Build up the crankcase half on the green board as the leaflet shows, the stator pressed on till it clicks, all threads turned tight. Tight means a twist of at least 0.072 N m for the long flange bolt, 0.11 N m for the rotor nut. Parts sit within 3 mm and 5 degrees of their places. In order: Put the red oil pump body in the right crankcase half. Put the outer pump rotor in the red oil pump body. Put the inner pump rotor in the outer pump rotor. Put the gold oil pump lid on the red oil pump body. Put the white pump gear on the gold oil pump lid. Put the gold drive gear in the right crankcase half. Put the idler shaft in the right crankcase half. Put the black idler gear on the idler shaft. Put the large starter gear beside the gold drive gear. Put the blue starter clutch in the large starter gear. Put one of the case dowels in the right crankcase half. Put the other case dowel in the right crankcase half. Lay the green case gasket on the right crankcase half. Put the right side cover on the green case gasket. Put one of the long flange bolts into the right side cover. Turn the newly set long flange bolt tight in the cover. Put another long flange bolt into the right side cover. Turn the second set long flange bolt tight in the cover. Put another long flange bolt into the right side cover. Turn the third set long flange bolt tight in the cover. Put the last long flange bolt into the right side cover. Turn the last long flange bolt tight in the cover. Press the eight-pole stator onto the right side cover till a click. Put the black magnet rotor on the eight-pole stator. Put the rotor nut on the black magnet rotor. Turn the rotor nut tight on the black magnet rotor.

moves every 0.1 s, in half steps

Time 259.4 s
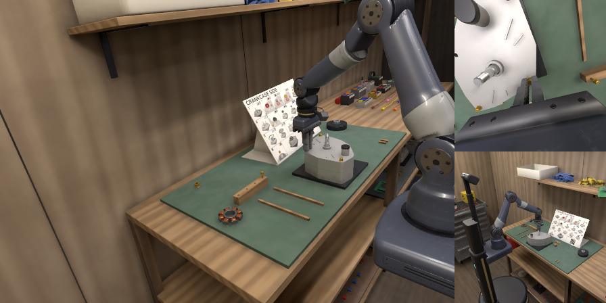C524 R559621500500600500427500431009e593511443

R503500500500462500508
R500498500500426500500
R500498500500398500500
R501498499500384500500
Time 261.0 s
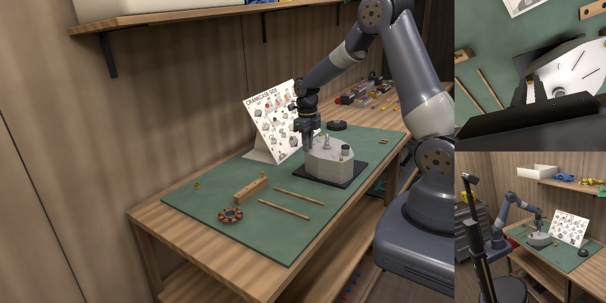C524 R559621500499600500560500580017e593511443

R501498499500380500500
R501500499500384500500
R501500499500382500500
R500498500500382500500
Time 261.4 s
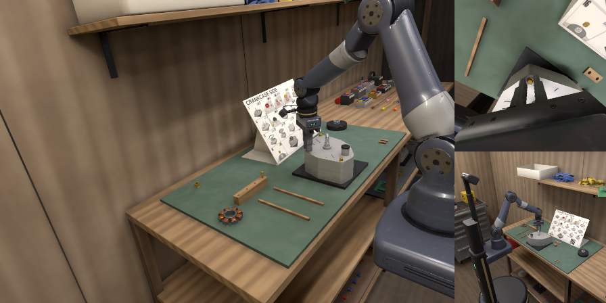C524 R559621500499600500476500597017e593511443

R500498500500380500500
R501500499501380499500
R501500499501386499500
R501498499500414500500
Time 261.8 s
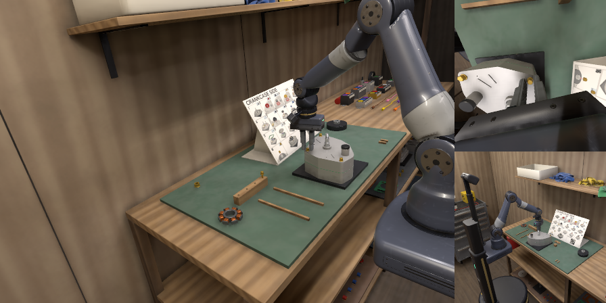C524 R559621500500600500415500552017e593511443

R501498499500452500483
R501498499500492500500
R501500499500528500500
R501500499500570500500
